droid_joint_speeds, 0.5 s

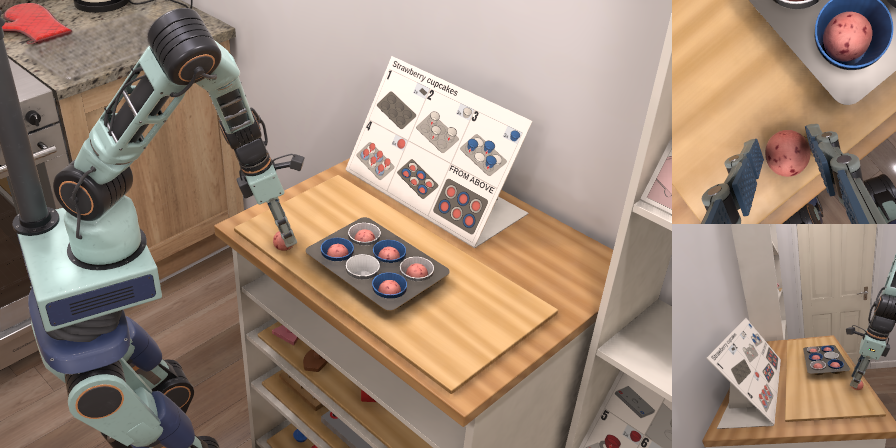R joints 48 33 62 141 -85 32 -88, 407 27 56, 28 -4 -96, -15 -99 0, 47. Torso joints 391. Camera -115 -1353 1180, 34 72 -60, 90 -43 -1

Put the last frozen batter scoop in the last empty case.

[0.00, 0.00, 0.00, 0.00, 0.00, 0.00, 0.00, 0.73, 0.000]
